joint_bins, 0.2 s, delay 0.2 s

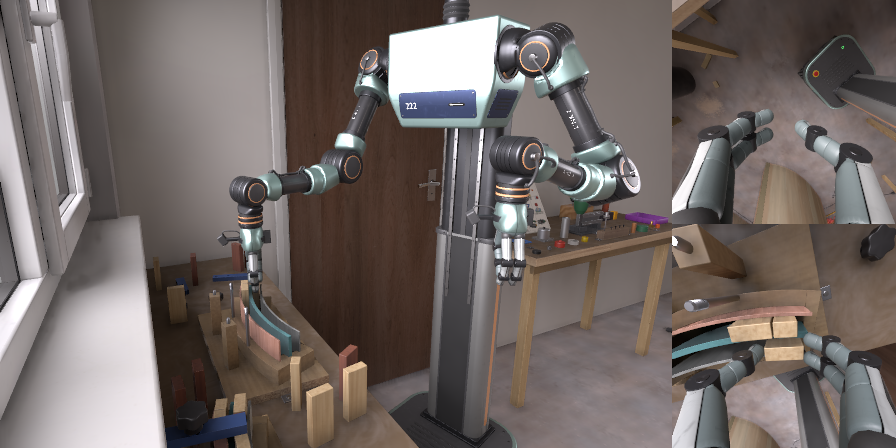R joints 25 -1 64 -1 -91 123, 547 -231 916, -2 -1 -100, -54 -84 2, 43, tips 0 -31 145, 12 29 146, -12 29 147. L joints -19 27 131 27 -108 60, 305 299 1017, 0 -1 -100, -75 -66 1, 23, tips 0 21 145, 12 -19 146, -12 -19 146. Torso joints 911. Base. Camera 1084 635 1320, -67 -70 -25, -72 69 -1

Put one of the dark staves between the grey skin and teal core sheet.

128 128 134 128 123 128 81 128 131 128 128 124 128 128 124 128 128 128 128 128 128 128 49 128 128 128 128 128 128 128 128 128 128 128 128 128
